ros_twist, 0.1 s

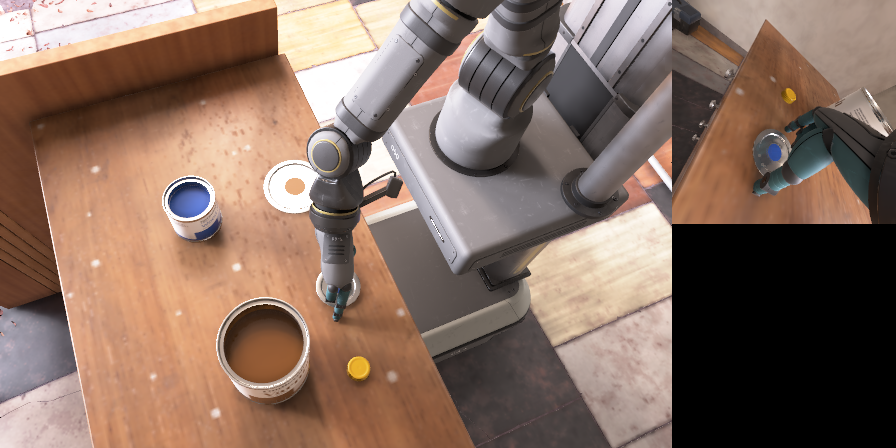R 363 151 10, 0 0 -100, 42 91 0, 54, tips 12 -6 104, 13 85 105, 5 37 63. Camera 498 385 735, -21 -40 -89, -92 38 5

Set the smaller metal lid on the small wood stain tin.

twist: {linear: {x: 0.001, y: 0.000, z: -0.008}, angular: {x: 0.00, y: 0.00, z: 0.00}}
gripper: {position: 0.053}
thumb: {thumb_x: 0.000, thumb_y: 0.000, thumb_z: 0.000}
index: {index_x: 0.000, index_y: 0.000, index_z: 0.000}
middle: {middle_x: 0.000, middle_y: 0.000, middle_z: 0.000}
